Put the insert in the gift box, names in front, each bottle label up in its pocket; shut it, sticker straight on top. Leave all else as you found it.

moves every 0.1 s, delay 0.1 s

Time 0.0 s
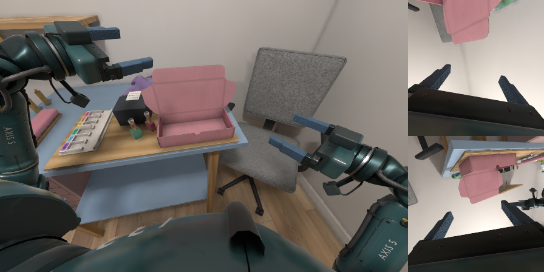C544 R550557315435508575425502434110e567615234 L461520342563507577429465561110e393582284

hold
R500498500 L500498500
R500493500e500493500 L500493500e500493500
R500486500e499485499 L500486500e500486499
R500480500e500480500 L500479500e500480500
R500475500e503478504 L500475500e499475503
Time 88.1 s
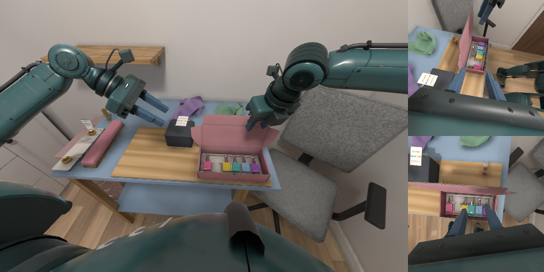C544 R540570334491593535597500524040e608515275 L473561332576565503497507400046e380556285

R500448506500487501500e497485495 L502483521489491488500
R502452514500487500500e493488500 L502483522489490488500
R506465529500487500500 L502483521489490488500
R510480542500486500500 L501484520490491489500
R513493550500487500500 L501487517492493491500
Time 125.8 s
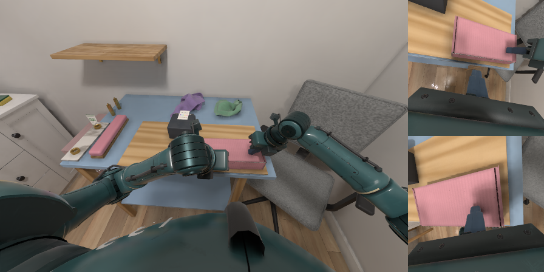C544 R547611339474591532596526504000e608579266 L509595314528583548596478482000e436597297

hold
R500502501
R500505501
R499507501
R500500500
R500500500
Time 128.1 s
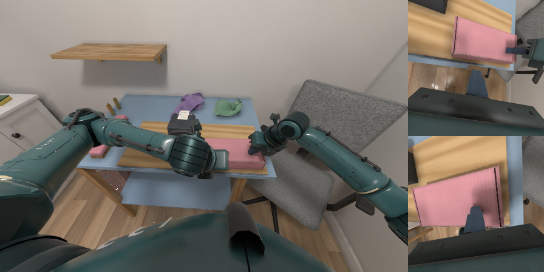C544 R547611340474591532597526503000e607579266 L509595314527583548596478483000e426561318

Le501458508
Le504459505
Re499498500 Le505458503
L500500501500501499500e506459500
Le502477499
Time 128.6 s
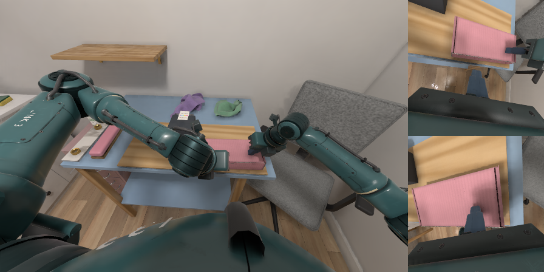C544 R547612340475591532597526503000e607579266 L509596314527583548596478483000e427539322

L500500500500500500500
hold
hold
R500488501 L493499505497498504526
R501475500 L484499511494496507500
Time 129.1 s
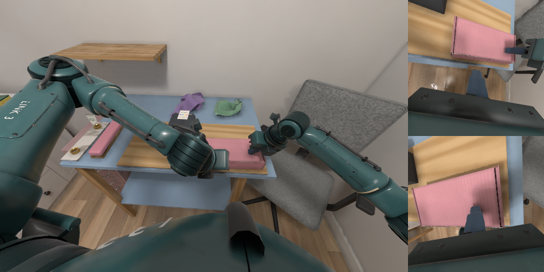C544 R547611340474591532597526503000e607579266 L508595314527584548596479483000e428532321

R509465495501502500500 L472500520493495510500
R520463489501504499500 L461502528493494512500
R531467483501507498500 L455502533492493512500e468490487
R538476478501509498500 L454502533492493512500
R541480477502509498500 L454502533492493513500
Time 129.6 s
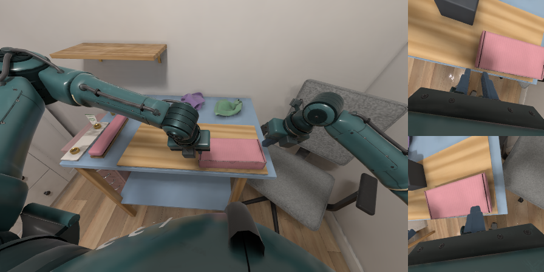C544 R557593334479591535597524496000e614572264 L490595328505593537600497495026e416528317

R540481477502508498500 L454502533491493514500
R532485482501507498500 L453502533491492515500
R523489487500505499500 L454501532491492515500e497496498
R512495493500503500500 L454501532491492515500e501496500
R504498498 L454501532492493515500e504498502
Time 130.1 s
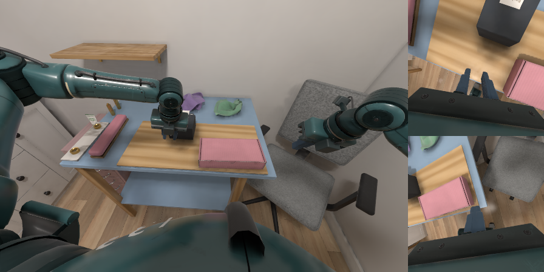C544 R574585324486590540596522485000e625566249 L465596346476595519597523507026e408527313

L454501532492493515500
L454500533492492516500
R500501500 L455500532492492516500
L455499532493493516500
L455499531493493516500e523506510
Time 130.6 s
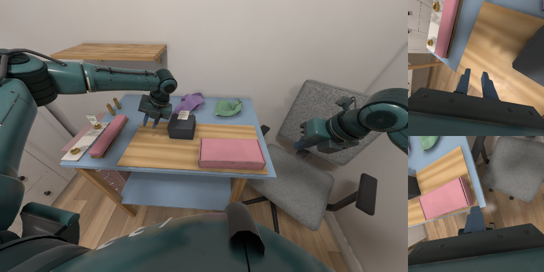C544 R574585324486590540596522484000e625565248 L440597363449586499585551514026e413528316

L458499530493493515500e528509511
L467499525495495512500
L476499518496497509500
L487499510
L497500504500500502500
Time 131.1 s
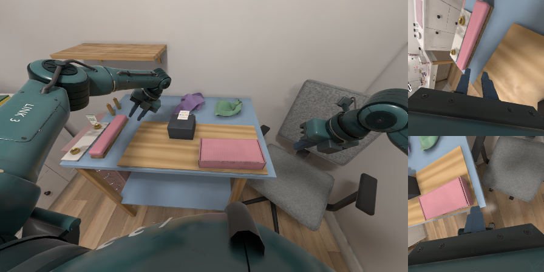C544 R574585324486590540596522484000e625565248 L422596376433572484571569515026e426533321

hold
hold
L500500500 B500500499
B503498490
B507495475
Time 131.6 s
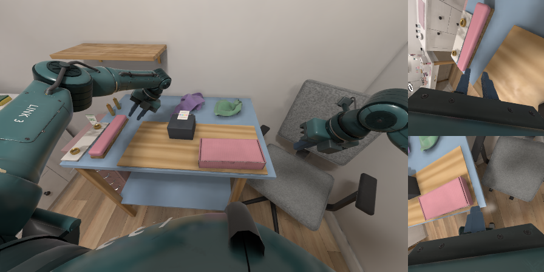C544 R574585324486590540596522484000e625565249 L422596377432572485570569515026e427534321

B512491457
B516488444
B518486437
B517486437
B515487442
